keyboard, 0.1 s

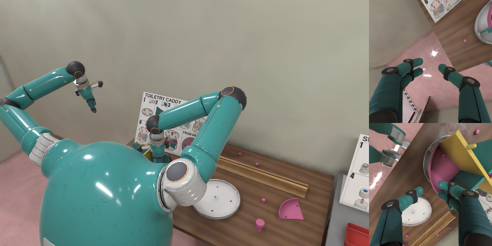R -135 803 911, -4 98 17, -24 -18 95, 29, tips 0 -24 145, 12 22 147, -12 23 146. L -458 657 1169, 1 94 34, 42 30 -86, 30, tips 0 24 146, 12 -23 147, -12 -23 147. Base. Camera 1753, -2 55 84, 100 3 0

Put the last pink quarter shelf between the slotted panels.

R> d27 r4 w2 i2 q1
